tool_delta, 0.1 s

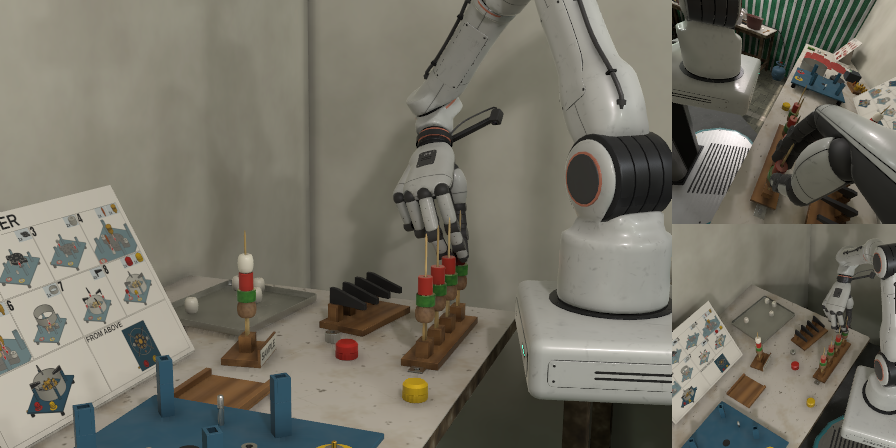R 209 384 1564, 26 95 -14, -43 -1 -90, 15, tips 21 47 177, 34 84 178, 9 84 178, -14 58 87, -31 57 78. Base. Camera 522, 0 21 98, 100 0 0

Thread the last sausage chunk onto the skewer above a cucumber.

R500500499500499500502t500499500i500502500m500502500r500500500l500500500 B500500500
